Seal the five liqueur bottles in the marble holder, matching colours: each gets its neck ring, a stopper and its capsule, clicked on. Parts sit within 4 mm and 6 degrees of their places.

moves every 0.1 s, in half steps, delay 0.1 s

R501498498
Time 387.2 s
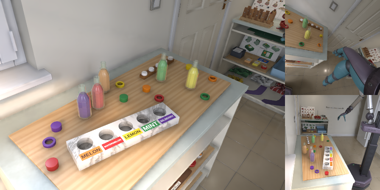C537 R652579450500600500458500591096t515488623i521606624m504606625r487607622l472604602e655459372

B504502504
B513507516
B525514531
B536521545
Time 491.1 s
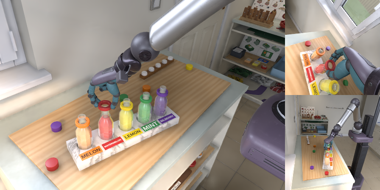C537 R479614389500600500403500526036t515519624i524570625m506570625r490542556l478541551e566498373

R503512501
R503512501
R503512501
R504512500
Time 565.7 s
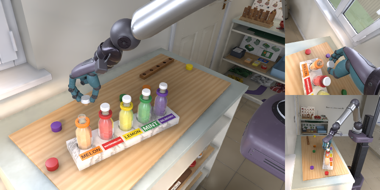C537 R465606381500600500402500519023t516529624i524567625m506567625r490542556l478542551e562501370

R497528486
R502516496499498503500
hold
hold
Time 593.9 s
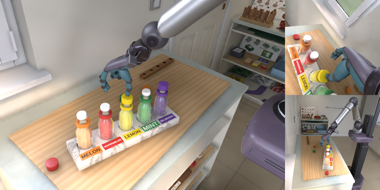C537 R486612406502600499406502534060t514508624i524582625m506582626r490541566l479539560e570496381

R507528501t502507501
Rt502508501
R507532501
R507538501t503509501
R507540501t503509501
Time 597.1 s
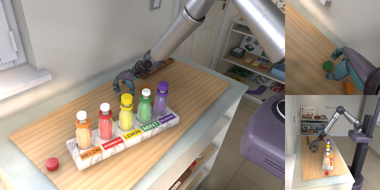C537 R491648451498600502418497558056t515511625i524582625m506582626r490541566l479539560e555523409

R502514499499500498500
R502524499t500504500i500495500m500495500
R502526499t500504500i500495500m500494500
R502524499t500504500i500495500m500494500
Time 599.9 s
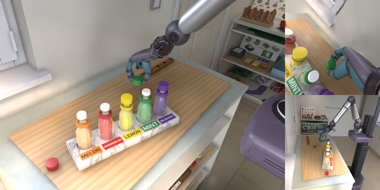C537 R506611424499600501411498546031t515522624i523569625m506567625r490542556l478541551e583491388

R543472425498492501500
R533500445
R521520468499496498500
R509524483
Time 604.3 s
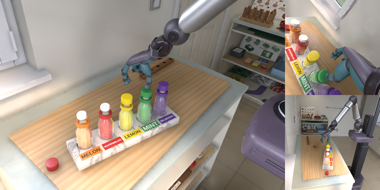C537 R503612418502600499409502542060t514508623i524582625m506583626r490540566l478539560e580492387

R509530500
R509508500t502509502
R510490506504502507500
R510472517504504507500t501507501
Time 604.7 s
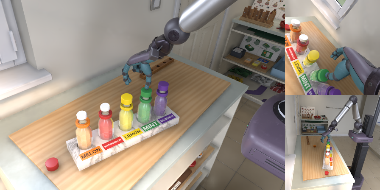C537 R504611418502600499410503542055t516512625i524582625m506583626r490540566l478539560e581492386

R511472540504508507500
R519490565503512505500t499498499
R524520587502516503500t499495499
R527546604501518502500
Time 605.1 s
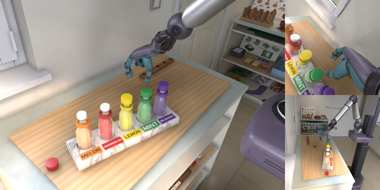C537 R506609425500600500412500547052t516516625i524582625m506583626r490540566l478539560e584491387

R526562611500520500500
R527568613500522500500
R529572612501522502500
R528574610501520502500
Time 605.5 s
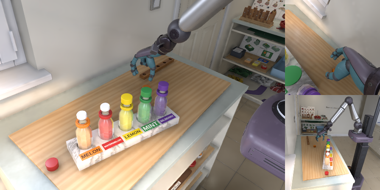C537 R510621447500600500419500559056t515512625i524582625m506583626r490540566l478539560e579499402

R529578608501520502500t500499500
R528582606500520500500
R524584592500518500500
R520584576502514499500
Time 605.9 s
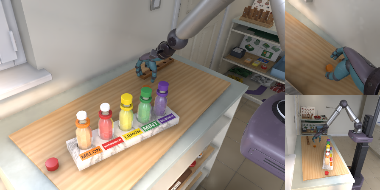C537 R515635465500600500426500568056t515511625i524582625m506583626r490540566l478539560e575510416

R515574551503510501500
R509558527
R504538511
R504520502
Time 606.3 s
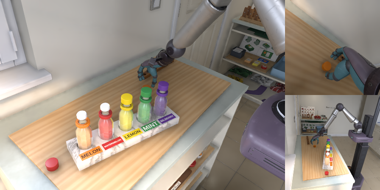C537 R516646472499600501429499571057t515511625i524582625m506583626r490540566l478539560e571519422

hold
hold
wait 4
R499498498
hold
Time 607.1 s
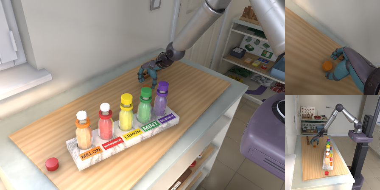C537 R516647472499600501429499571057t515511625i524582625m506583626r490540566l478539560e571520422

hold
R502500499
hold
hold
R502508499t500505499i500495500m500494499e493508499
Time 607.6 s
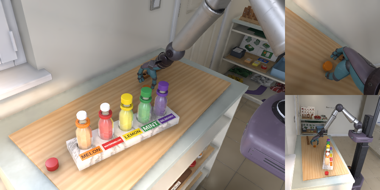C537 R516647472499600501429499571057t515511625i524582625m506583626r490540566l478539560e570520422

R502516499e488514502
R502526499t500505500i500495500m500495500e485520506
R502528499t500504500i500495500m500495500e487522510
R503526498t500504500i500495500e489522509
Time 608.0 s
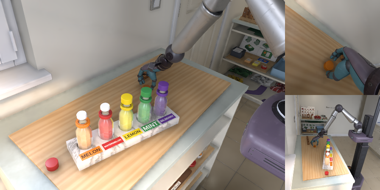C537 R516651472499600501429499571045t515517624i524576625m506576625r490540566l478539560e568522423

R504518500i500495500m500495500e492516507
Rt500503500i500495500m500495500e495510503
Rt500503500i500495500m500495500
R502500499t500503500i500495500m500495500
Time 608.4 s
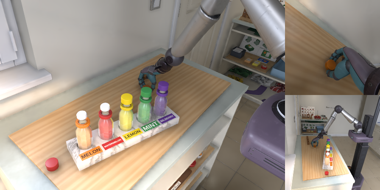C537 R516653472499600501429499571035t515520624i524570625m506570625r490540566l478539560e567524424

Rt500499500i500495500m500495500
Rt500504500i500499500m500499500
Rt501512498i499497499m500497498r500500498l501500498
Rt502520496i499494498m500495497r500500497
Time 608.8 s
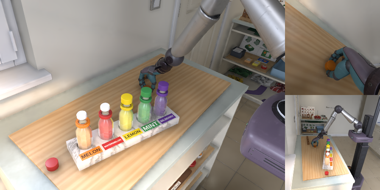C537 R516653472499600501429499571033t515520624i524568626m506568625r490540566l479539559e567524424

Rt501519496i499492498m500492497l501500497
Rt501519496i499490498m500490497r500500497l501500497
Rt501518496r500500497
R500486496r500500497l500500498
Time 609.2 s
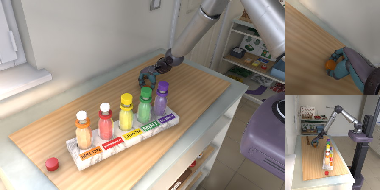C537 R516653472499600501429499571031t515522624i524568625m507568625r490540562l479539556e567524424

R498464492m499491497r500500497l500500498
R486440476500496500500
R471424450499490498500r500501497l500501498
R456420422497484499500
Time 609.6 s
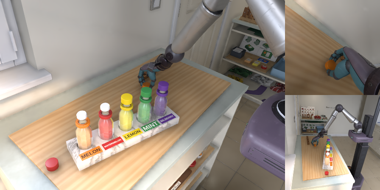C537 R514645468499600501428499569031t515522624i524568626m506568625r490540559l479540553e569518419

R448424403500482500500
R441432396500480500500i498490497r500501499l500501498
R438436390500480500500
R437440389500480500500
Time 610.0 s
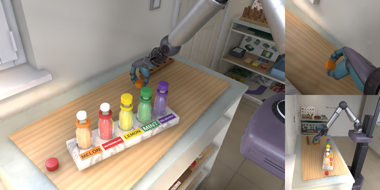C537 R504633451500600501420499561031t515522624i524568625m506568625r490541557l478541551e567508406

R439440388498478501500t502519495r499501499l500501500
R439442388498478501500
R437442389498478501500
R436444387500478500500
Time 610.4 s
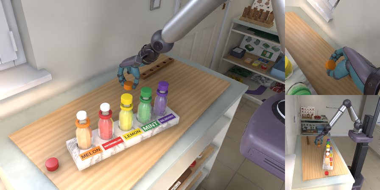C537 R493623432499600500413499550031t515522624i524568625m506568625r490542556l478542551e567502394

R436444387500478500500
R439444388500480500500
R439444388500480500500
R439446388500478500500
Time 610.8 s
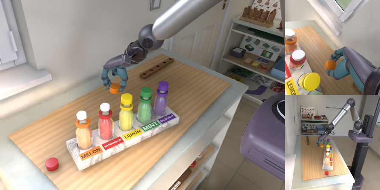C537 R481614412500600500408500539031t515522624i524568625m506568625r490542556l478542551e566499382

R438448386498478501500
R439452385498478501500
R441458384498478501500
R445474391500480500500
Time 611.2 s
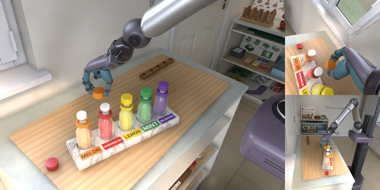C537 R471607395499600500404500528031t515522624i524568625m506568625r490542556l478542551e566498376

R453496405500482500500
R467516429500488500500
R482528460
R495528482
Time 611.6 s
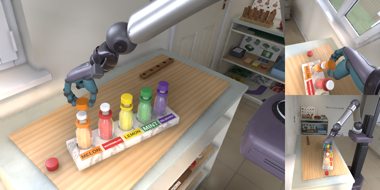C537 R463607379500600500402500518031t515522624i524568625m506568625r490542556l478542551e561501370

hold
hold
R503500501
hold
hold
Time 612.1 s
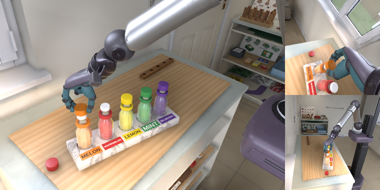C537 R463610378500600500402500518031t515522624i524568625m506568625r490542556l478542551e559502369

hold
hold
hold
R505496502
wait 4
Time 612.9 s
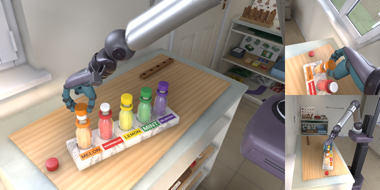C537 R463609379500600500402500518031t515522624i524568625m506568625r490542556l478542551e559502369

R503502501
R503506501
R503510501
R503510501
R502512499
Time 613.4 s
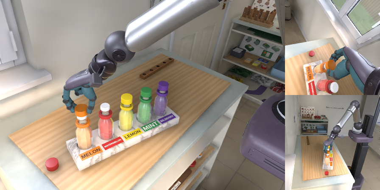C537 R463611379500600500402500518031t515522624i524568625m506568625r490542556l478542551e559503370

R502512499
R503514501
R503512501
R504512500
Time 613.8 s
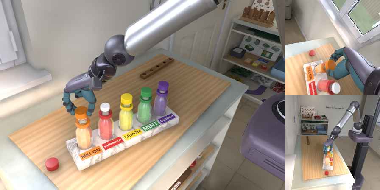C537 R463614379500600500402500518031t515522624i524568625m506568625r490542556l478542551e557504369

R504510500
hold
hold
hold
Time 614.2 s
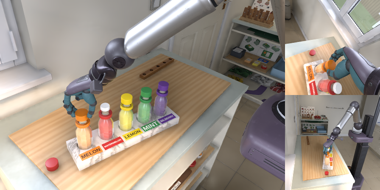C537 R463615379500600500402500518031t515522624i524568625m506568625r490542556l478542551e557505369

R503498501t502516497i499492498m500493498r500501499
R503496501t501507499i500496499m500497499
R503492501t500499500i500501500m500501500r500499500
R503488501t500497500i500503500m500503500r500499500
R502472499t500496500i500505500m500505500
R500460500t500488500i500514500m500514500r500499504l501498502
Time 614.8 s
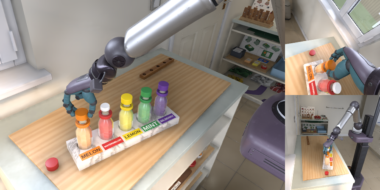C537 R463613379500600500402500518037t515519624i524571625m506571625r490542556l478542551e557504369

R490460503t500491500i500511500m500511500l500499503
R479474507t500495500l501498505
R465488511r500499505l500500504
R460498514l500500502
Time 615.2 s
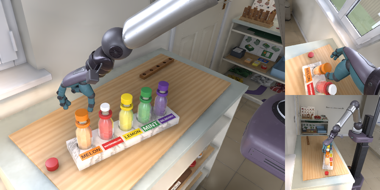C537 R459608380500600500402500518056t515511624i524582625m506582625r490540561l478540556e558504370

R465506511r500500504l500500502
R477512508r500500502
R489524504r500500502
R497534502l501500501
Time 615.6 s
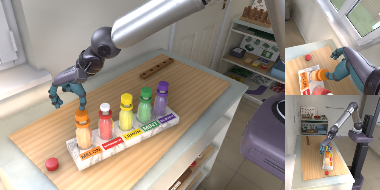C537 R454611381500600500402500518056t515511624i524582625m506582625r490540565l478540558e554507372

R501538502
R505544502l500500501
R507546501t501503500l500499501
Rt501505501
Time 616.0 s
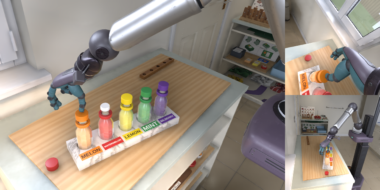C537 R453612381500600499402501518060t514508624i524582625m506582625r490540566l478540559e552509373

Rt501506501
hold
Rt502507501
hold
R508530502t502508501
R507510501
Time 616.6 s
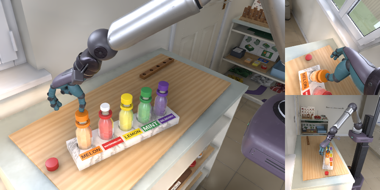C537 R453612381502600499402502518059t514509624i524582625m506582625r490540566l478539559e552509373

R501498493t502508502
R490494478
R477508460
R469536446503500505500
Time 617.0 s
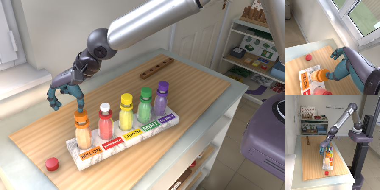C537 R452611379501600499402502518053t515514625i524582625m506582625r490540566l478539559e552509370

R465572437t503503500
R464612433502500503500t508505500
R467648434t517512501
R474682441t527524503
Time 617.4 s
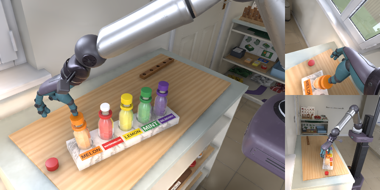C537 R445613370502600501402501517073t491494619i524582625m506582625r490540566l478539559e545517363

R501498511497500499500t538524508i500508500m500508500
Rt557536515
R539478536493504499500t560539511
Rt520515498
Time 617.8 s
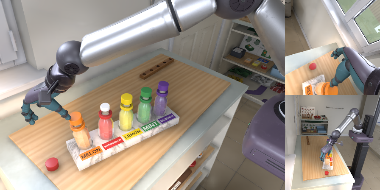C537 R444615370509599503402509517064t521511625i524589626m506589625r490540566l478539559e545518363

R504484500t492492501
Rt484484503
Rt486486501
Rt493493500
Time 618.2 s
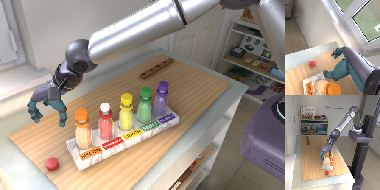C537 R444614370503600502401503517065t522511625i524590625m506590625r490540566l478539559e546516364

hold
hold
hold
hold
R500522491500506500500t500505500i500495500m500495500
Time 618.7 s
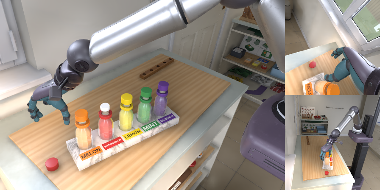C537 R444614370502600501401502517072t515503625i524590625m506590625r490540566l478539559e546515364

R495550480501512502500
R490586466500518504500i500495500m500495500
R486610460498522508500t500504500i500496500m500496500
R489618460497522511500t500502500i500499500m500499500
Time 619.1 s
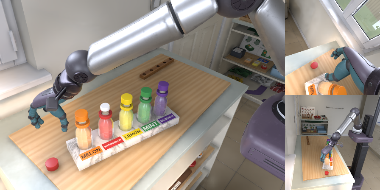C537 R443621367501600501403501523063t515508625i524585625m506585625r490540566l478539559e544520358

R493612467497518511500t500509500i499496500m500496500r500501498l501500499
R497588479499512510500t500503500i500498500m500498500r500501500l501500500
R500562491499506507500t500509499i500494499m500494499r500500498l500500499
R501534497t499497500i500501500m500501500r500500501l500500501
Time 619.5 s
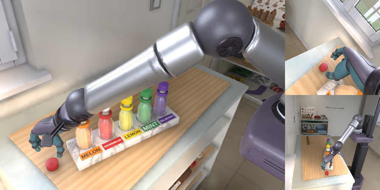C537 R440642361495600500406496534052t516514625i524581625m506581625r490541565l479539559e537536344

R503516501499502503500
hold
Rt500498500
hold
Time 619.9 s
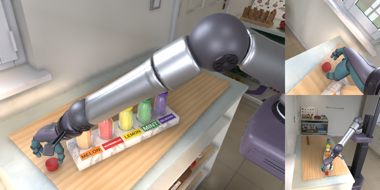C537 R440645361494600499406495535056t515511625i523582625m506582625r490540566l479539560e537538343

hold
R502508499502500495500t500505500i500495500m500495500
R502520499502500487500
R502532499t500505500i500495500m500495500
R503536501t500504500i500495500m500495500
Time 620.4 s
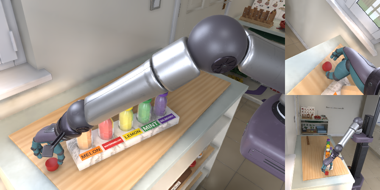C537 R440647361498600500406498535048t515515625i523578625m506578625r490540566l479539560e536540344

R503530501t500504500i500495500m500495500
R503522501t500504500i500495500m500495500
Rt500504500i500495500m501495500
R503504501t500504500i500495500m501495500
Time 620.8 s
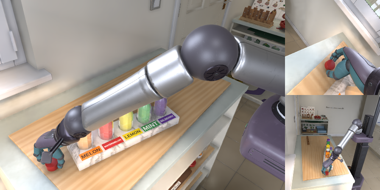C537 R440653361500600500406500535038t515520625i523572625m506572625r490540566l479539560e534544344

Rt500505500i500495500m500495500
Rt500501500i500499500m500499500
Rt501508498i500497499m500497499r500500499l500500499
Rt501516496i499494498m500494497r500500497l501500497
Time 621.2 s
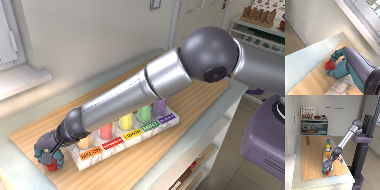C537 R440653361500600500406499535034t515521625i524569626m506569626r490540566l479539560e534544344

Rt502520495i499491498m499492497
Ri499491498r500500497
Ri499490498m500491498r500500497l501500497
Rm500491497
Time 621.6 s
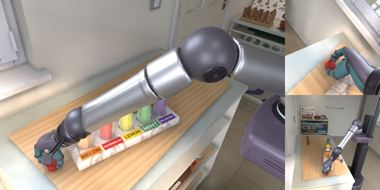C537 R440653361500600500406499535031t515523624i524569625m506569625r490540562l479539556e534544344

R504486500t501518496r500500497
R506466499r500500497l500500498
R515436498500498500500
R527408499500496500500
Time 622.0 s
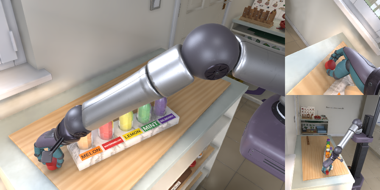C537 R441649361500600500406499535031t515523624i524569625m506568625r490540559l479539553e536540344

R540392498500494500500r500501498l500501499
R551382496500492500500
R557380495500492500500
R563380497500492500500r499501499l500501499
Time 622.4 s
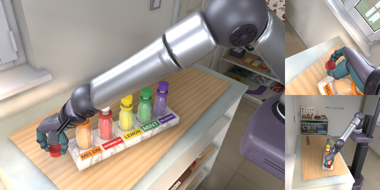C537 R448630360499600500405499531031t515523624i524569625m506568625r490541557l479540552e544522346

R566382499499492498500
R570386506499492498500
R571394520499490498500r500501499l500501499
R573408535500490500500
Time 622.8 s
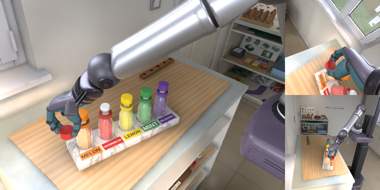C537 R459610361499600500403499526031t515523624i524569625m506568625r490542557l478541551e558505351

R571428556500492500500
R571452577500492500500
R568476595501492497500
R562494605499492498500
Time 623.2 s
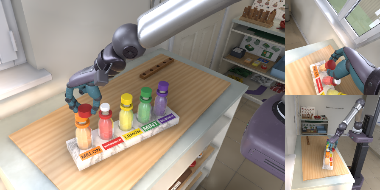C537 R471601373499600500402499521031t515523624i524569625m506568625r490542556l478542551e569495363

R551512598500492500500
R539530581500494500500
R527542556
R516542532
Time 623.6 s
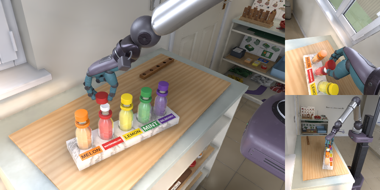C537 R478605388500600500402500518031t515523624i524569625m506568625r490542556l478542551e572494376

R508532514
hold
hold
hold
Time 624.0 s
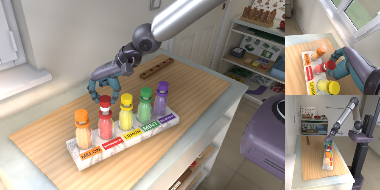C537 R479609389500600500402500517031t515523624i524569625m506568625r490542556l478542551e570496378

hold
R503500501
R501504502
R501508502
R501510502
